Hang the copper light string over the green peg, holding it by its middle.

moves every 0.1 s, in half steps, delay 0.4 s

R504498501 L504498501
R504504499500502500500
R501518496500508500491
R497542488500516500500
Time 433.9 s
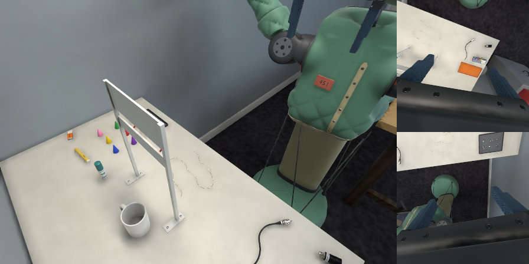C543 R489531448500600500424500565110e531503564 L555542357500600500576500435110e664509298

R492568481500524500491
R490586474501532502500e463510482 L502498499
R492596467501536502492e450516479
R495604462500538500500
R498600459498538501492
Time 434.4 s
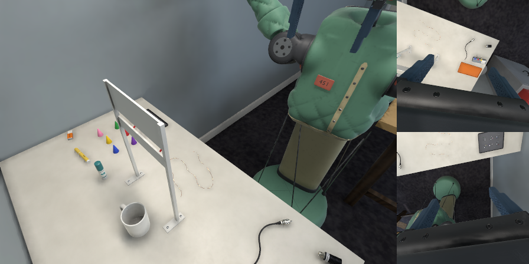C543 R488538446501600500430500571092e531503563 L556542357500600500576500435110e665509298

R504600457498540501500e471482452
R505598455498538501492e447506453
R505600455500538500500e442506446
R504600455498538501491
R505598453498538501500e461480424
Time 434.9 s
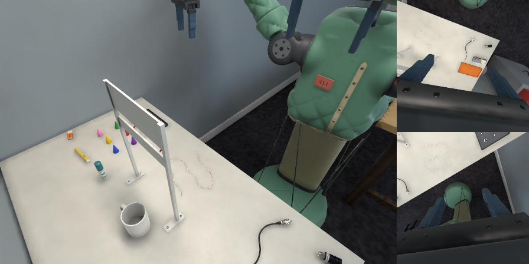C543 R485565436500600500457500590076e524503558 L555542357500600500576500435110e664509298

R507598452498538501492e441502428
R507598452501538502500e437506420
R507598452499538502492e433516420
R508598450498538501500e433518415
R506598450498540501492e425532416
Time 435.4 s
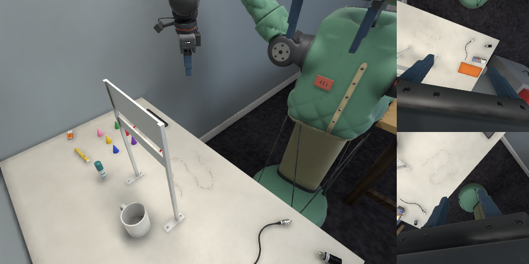C543 R486592424501600500491500600051e514501544 L555542357500600500576500435110e664509298

R506598450498540501500e430532410
R506598450498538501500e430542410
R507596452498536501500e437540406
R507598452498538501500e435552406
R504598451499540502500e440552401
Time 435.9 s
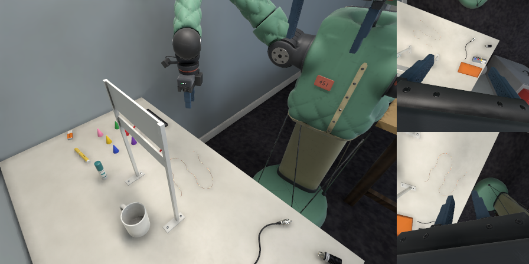C543 R487619411500600501527499596035e498505525 L555542357500600500576500435110e664509298

R503600453498538501500e439566407
R503596453498534501500e444566410
R502594456498532501500e454562407
R501586460500522500500e455572424
R501574466e459570439
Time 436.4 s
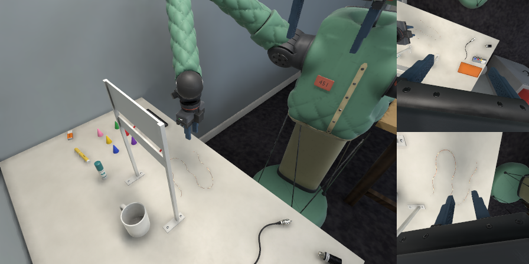C543 R488646398500600501558499581035e483515502 L555542357500600500576500435110e665509298

R501552477499502502500e475548449
R502530485e486526460
R502514491498500501500e493516475
Re495512483
hold
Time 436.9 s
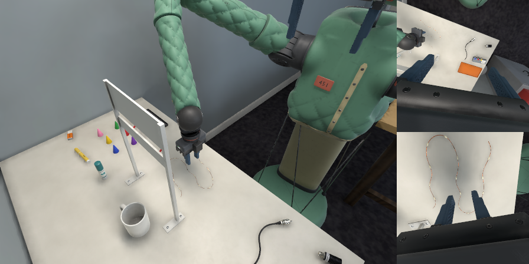C543 R487670388501600501573499568035e471531484 L555542357500600500576500435110e665509298

hold
hold
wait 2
R505494503
R505492503
hold
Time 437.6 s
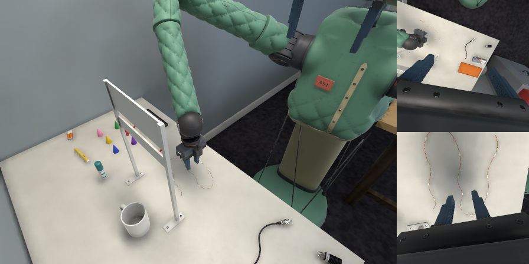C543 R487673387500600500573500568035e470533479 L555542357500600500576500435110e665509298

hold
hold
R500506500
R496516499
R494530500
R494540500
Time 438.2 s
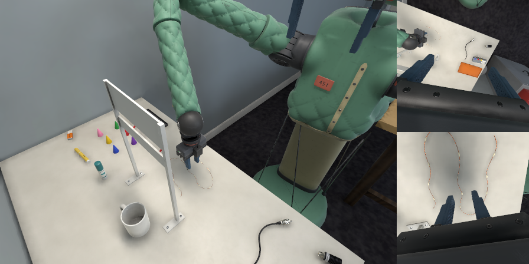C543 R488672387500600500573500568035e470533480 L555542357500600500576500435110e665509298

R496542501
R500536500
R502530501
R502520501
R502514501
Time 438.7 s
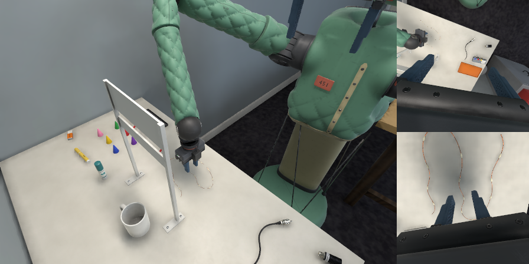C543 R486679387500600500573499568035e469536477 L555542357500600500576500435110e664509298

R502508499
hold
hold
R502498501500500500465
hold
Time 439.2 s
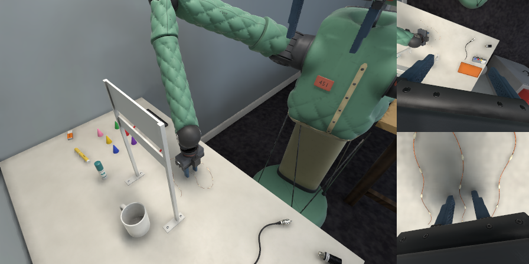C543 R486687387500600500573500568035e467540473 L555542357500600500576500435110e665509298

hold
hold
hold
hold
hold
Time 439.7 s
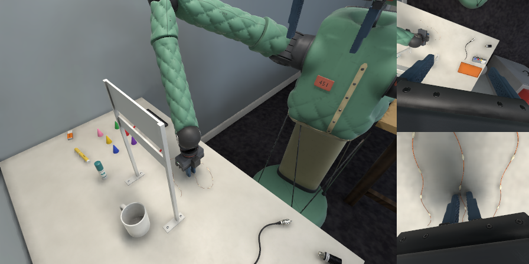C543 R485687387500600500573500568005e467540472 L555542357500600500576500435110e665509298

R504484501 L501498504
R505466503 L496498507504498499493
R507438504499496502500 L486500515512494497500
R510416505497490503500 L478504519519490494486
R513400502495482504500 L472508519525488493500
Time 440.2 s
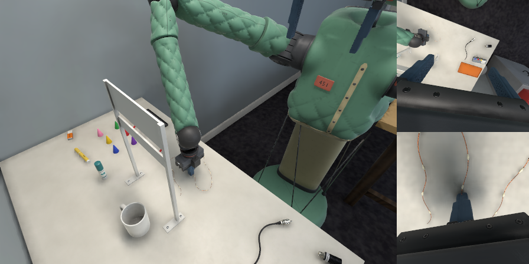C543 R485687387500600500573500568000e467540472 L555542357500600500576500435110e665509298

R516392504492474502500 L469510515527486492494e457530488
R517388501493470504500 L468512513527486492500e457532488
R518390503493468504500 L468512513527488492493e458536485
R521390500491468505500 L469514509527488492500e458540483
R521390500491470505500e515490564 L467516508527486492494e459542483
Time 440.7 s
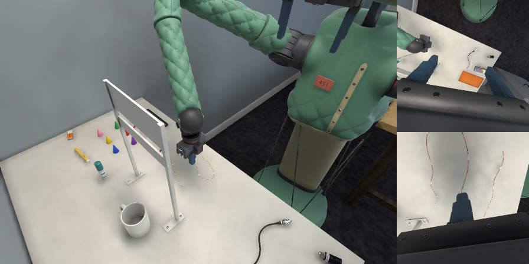C543 R487668388498600497566503575000e471532483 L549543361505599515581505441090e658512297

R523388500491470505500 L469516507526486490500e459546483
R525390501493468504500 L469516507529486492493e460546485
R527388498491468505500 L469516507529486492500
R529390498491468505500 L469516507527486492493
R531390499491468505500 L469516507527486492500
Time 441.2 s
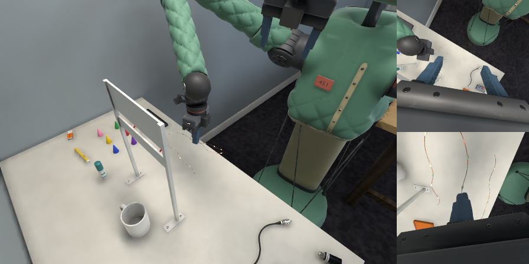C543 R492639388496599488542513590000e477524503 L540548364509591540588511454077e650519294

R531392499493470504500 L469516507527486492494
R530392497493470504500e507502525 L469514507527486492500
R532392497491470505500 L469514509527486492492
R535392498490468503500 L465518510531486491500e467554487
R535398498492470502500 L465518510531486491496
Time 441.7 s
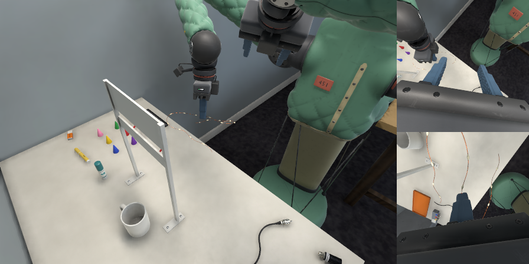C543 R499610388497598478513522597000e482522519 L530552366510577562594514469057e643530290

R530412495493474504500 L464520513533484490500
R526428497495480504500 L463522517532482489500
R518452499496486501500 L466518520533484490500
R512468499498492501500 L468518526533484490500
R506486500498496501500 L472516531533484490500e476566490
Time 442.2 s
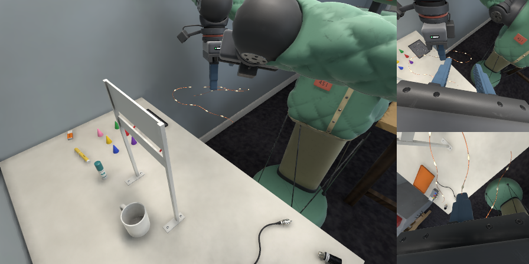C543 R506583387501596471485529595000e486521527 L520557368506558581598511485045e637542286

L481510535531484491500e481560491
Re490508488 L490504530523488493500e486548494
L498500521515492495500
L503498510508496498500
hold
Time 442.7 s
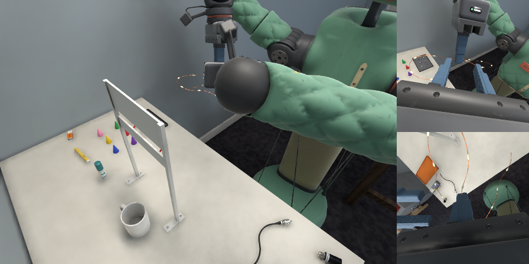C543 R509574387502595468476532592000e488520529 L511563375497531595600503501045e632558282

hold
hold
hold
hold
L505496503
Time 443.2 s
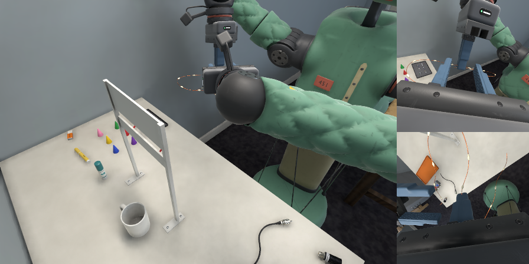C543 R509574387502595468476532592000e487521529 L510564379493522597600500507045e631565281

L507494502
hold
hold
hold
hold
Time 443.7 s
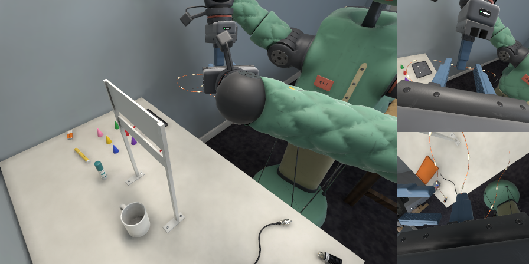C543 R509574387502595468476532592000e487521529 L510564379493522597600500507045e631565281

hold
hold
L504496501
hold
hold
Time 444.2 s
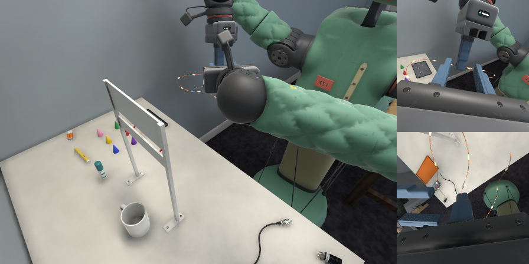C543 R509574387502595468476532592000e487521529 L510563379493522597600500507045e632564281

hold
hold
hold
hold
hold
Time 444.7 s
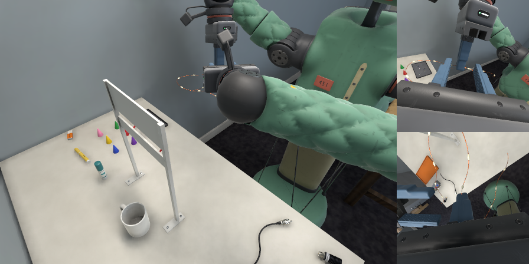C543 R509574387502595468476532592000e487521529 L510563379493522597600500507045e632564281

hold
hold
hold
hold
hold
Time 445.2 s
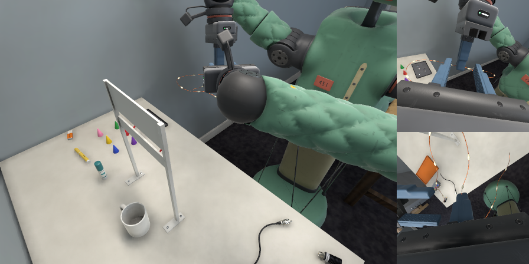C543 R509574387502595468476532592000e487521529 L510563379493522597600500507045e632564281

hold
hold
hold
hold
hold
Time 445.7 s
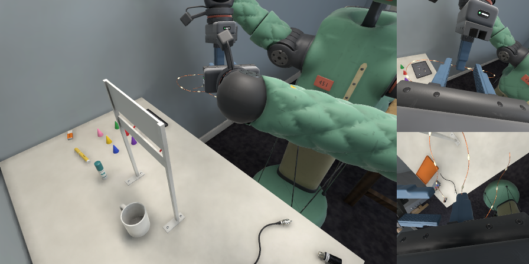C543 R509574387502595468476532592000e487521529 L510563379493522597600500507045e632564281

hold
L502500514
L500504529
L500510550
L500512565e467506514
L500514571e463502517
L500518565
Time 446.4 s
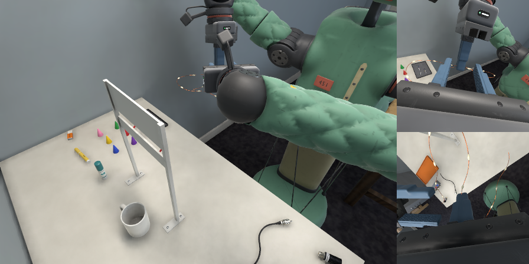C543 R509574387502595468476532592000e487521529 L510563380493522597600500507045e631565281

L502530543
R504496499 L502538520
R501490498 L502540506500498500500
R499484498500496500500 L498538501500496500493
R500482500501492502500 L498532501e490522501
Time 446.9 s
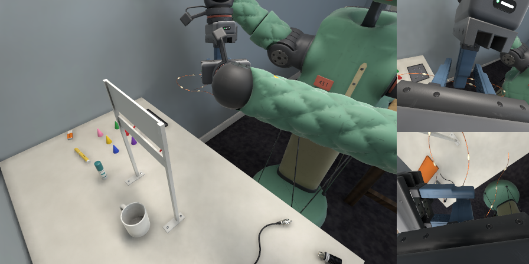C543 R509574387502595468476532592000e487521529 L509568395494522597600500507045e625564284

R501484502501486504500 L499528502501498502490e492520500
R501488502500476506500 L499522504500498500490
R501490502499468511500 L499520502500498500490
R502490499498464513500 L499516502500498500490
R502488499498462513500 L501516504500498500490
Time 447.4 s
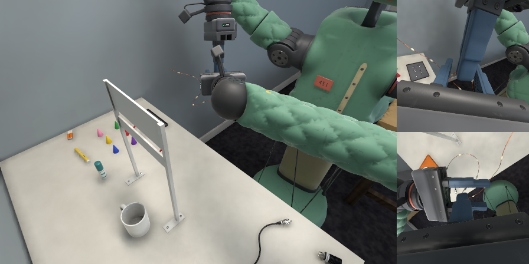C543 R508572386503595468473531591000e487520529 L508578398492522597600500508038e623570284

R502488499499464511500 L501516504500498500493
R502488499499462511500 L501516504
R500490500500462513500e483518486 L501516502500498500500
R500490500500464513500 L501516502
R502490499500464513500 L499516502
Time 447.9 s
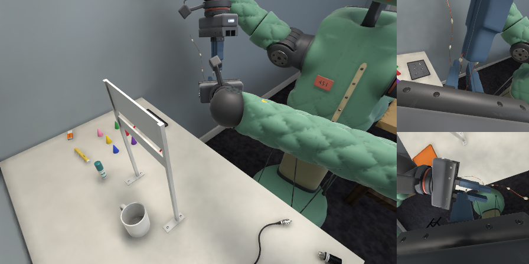C543 R508570386503595468446529579000e486523529 L507584399490522597599500510015e622573283

R502490499498462513500 L499514502501498502500
R502490501497462511500 L501514502501498502503
R502490501499464511500 L501516502498498501500
R502488499500464513500 L501516502e489504505
R502488499498462513500 L501516502499498498497
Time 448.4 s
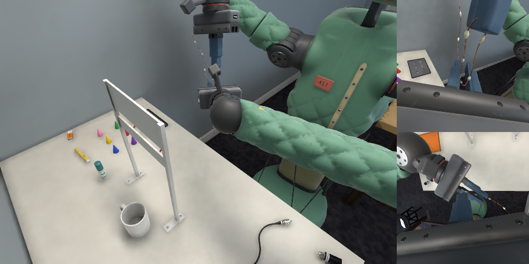C543 R507568386504595468420522556000e484526527 L506589399489522597599499511011e622576283

R500490500497462511500 L501516502502496493500
R500490500499464511500e486514487 L499516502502494487500
R502488499500464513500e485514486 L499516502501494483500
R502490501498462513500e488512487 L501516502503494480500
R502490501498462513500e491510490 L501516502503494480500
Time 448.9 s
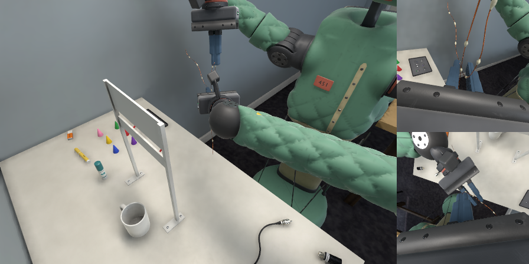C543 R507566386504595468404513525000e482528527 L505594400487522597599500513012e621577283

R502490499499466511500 L501514502503492480503
R502488499503472510500 L499520502503492476500
R500484500507480508500 L499526502506490471500
R498484501511490509500 L497530503505490467500
R498482501513496509500 L497532503506488465500
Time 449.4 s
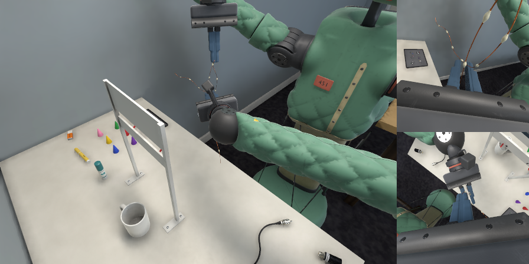C543 R506564386505595468400502491000e480530526 L504599400486522596597484518011e621577284

R500482500513498509500 L497532503506488463500
R500482500514498511500 L497534503506488463500e486496508
R498484501514498511500 L495530504506488465500e481492512
R500484500514498511500 L495532504506488465500
R498482501515498510500 L495536504507488467500
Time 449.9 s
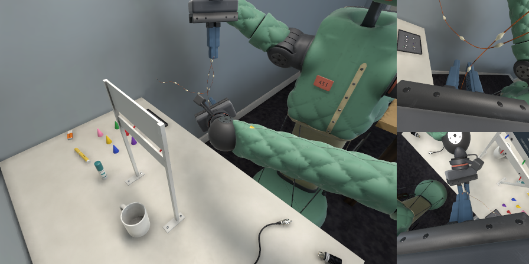C543 R505561386502597475403496475000e481526522 L502607401483522596587458525014e620575285

R498478501517496514500 L495542504507490473500
R496472499520494517500e512466455 L493556504504492484497
R496468499523494520500e513464450 L489570505500492494500
R493466498515494516500 L487576506500492500500
R494468500505494509500 L487572506501492502500
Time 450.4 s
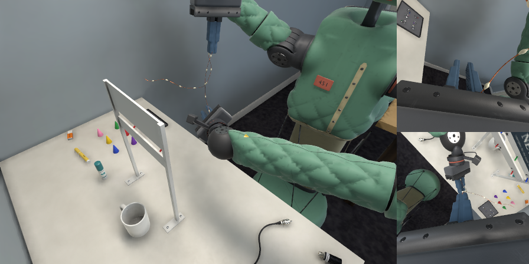C543 R503557386493599488404490472000e484518516 L500616402480522595565430530014e617573286

R495472504499494504500 L490560507498494501500e483548507
R497478503 L493540506498496501500e484528509
R501488502498498501500 L499516502
R504494499500498500500 L502506499500498500503
hold
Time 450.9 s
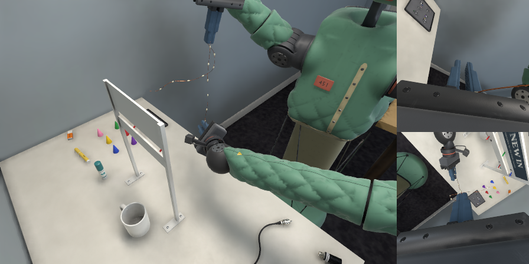C543 R501550386481598501408482465000e488510509 L497635403475521594558425532011e613585287

hold
hold
hold
hold
hold
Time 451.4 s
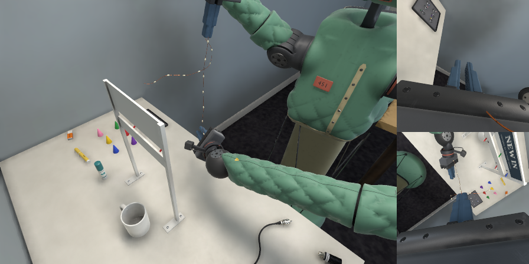C543 R500547386480598499409481463000e489510509 L495641403473522594557425534014e612588288

hold
hold
hold
hold
hold
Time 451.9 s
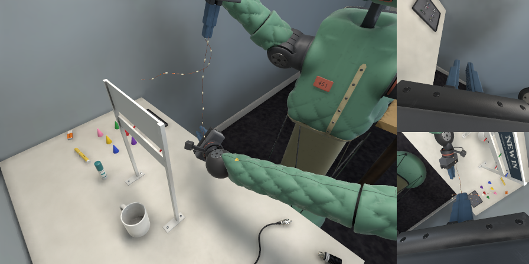C543 R500547386480598499409481463000e489510509 L495641403473522594557425534014e612588288

hold
hold
hold
hold
hold
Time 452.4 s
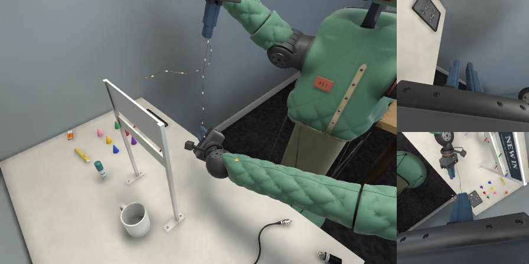C543 R500547386480598500409481463000e489510509 L495641403473522594557425534014e612588288

hold
hold
hold
hold
hold
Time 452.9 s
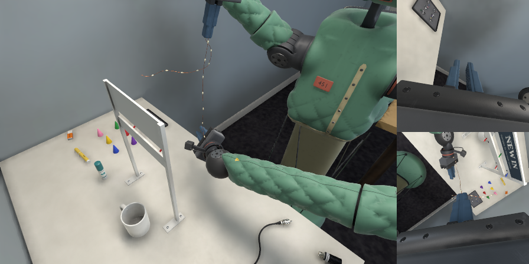C543 R500547386480598500409481463000e489510509 L495641403473522594557425534014e612588288

hold
hold
hold
hold
hold
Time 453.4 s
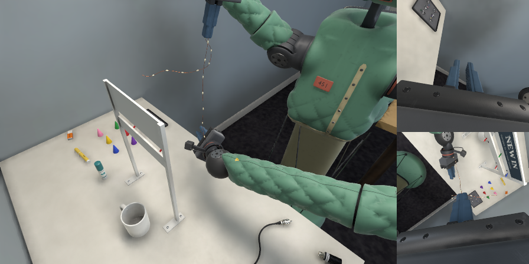C543 R500547386480598500409481463000e489510509 L495641403473522594557425534014e612588288

hold
hold
hold
hold
hold
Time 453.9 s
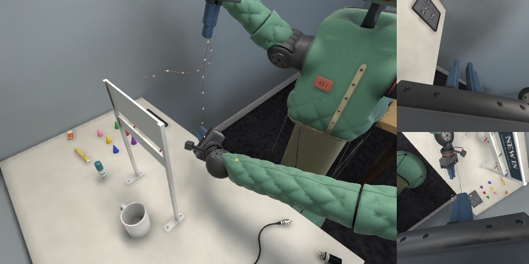C543 R500547386480598500409481463000e489510509 L495641403473522594557425534014e612588288

hold
hold
hold
hold
hold
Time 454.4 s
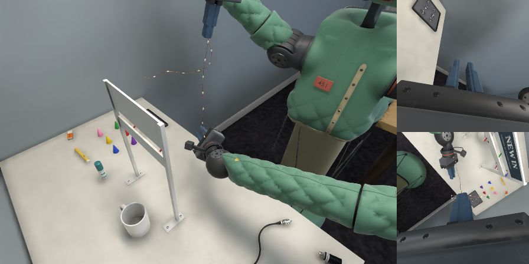C543 R500547386480598500409481463000e489510509 L495641403473522594557425534014e612588288

hold
hold
hold
hold
hold
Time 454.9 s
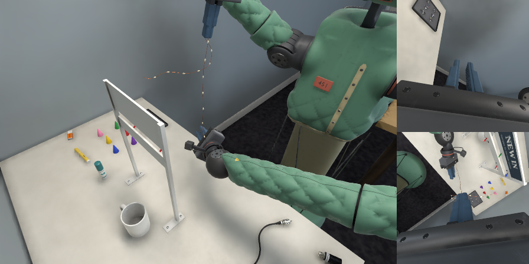C543 R500547386480598500409481463000e489510509 L495641403473522594557425534014e612588288

L510500491499502502500
R504498501 L520502477498502507504
L535504454495502512500
R506498500500498500500 L548502438494502516508
R507500502498496499500 L559492424494504521500e572510462
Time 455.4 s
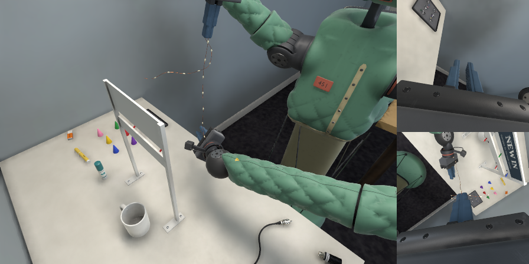C543 R500547386480598500409481463000e489510509 L495641403473522594557425534014e612588288

R507504504498494499500 L564480419492504523504e581500462
R506506507497492497500 L560458420492506523500e580488466
R509508508497490497500 L554442430492506523505e575482472
R509508510494488495500 L545426441492506523500e565472479
R511510509494486495500 L539410447492504523504
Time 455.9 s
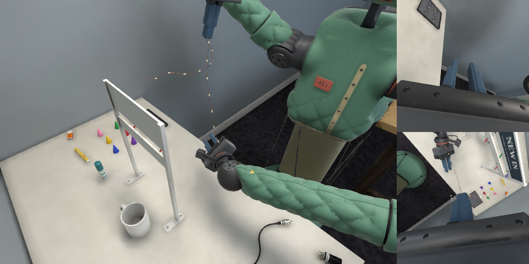C543 R500548386481598499409482462000e488511510 L505641391472523593566434536022e625590280

R514514511494484495500 L532404461492506523500
R514514511492482494500 L526398469492506523504
R514516513492478494500 L520392477492504523500e529460498
R515518514492478494500 L514392490492504523505
R517520516491476492500 L508390500492504523500
